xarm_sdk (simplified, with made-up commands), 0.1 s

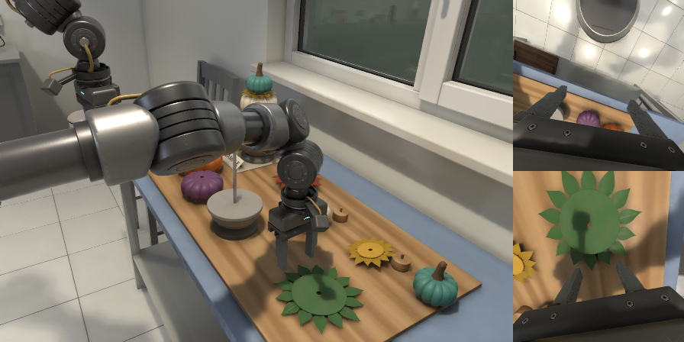R 678 -351 55, 0 -4 -100, -99 11 0, 61. L 456 23 243, 0 0 -100, 0 100 0, 110. Base. Camera 213 -771 583, 57 67 -47, 77 -64 2
right.set_servo_cartesian([677.8, -350.6, 55.1, -179.9, -2.4, -96.4])
right.set_gripper_position(470)
left.set_servo_cartesian([456.1, 23.1, 242.9, 180.0, 0.0, -180.0])
left.set_gripper_position(850)
base.move(0.0, 0.0, 0.0)

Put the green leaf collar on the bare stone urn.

right.set_servo_cartesian([678.0, -346.0, 32.3, -180.0, -2.4, -96.4])
left.set_servo_cartesian([456.4, 23.1, 242.7, 180.0, 0.0, -180.0])
